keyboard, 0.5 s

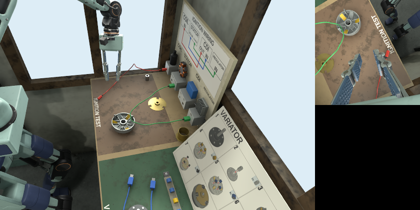R -151 641 778, 2 93 -37, -100 0 -5, 34. Base. Camera 796, 6 72 69, 100 -9 0

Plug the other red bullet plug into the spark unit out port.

> a39 f50 w11 e20
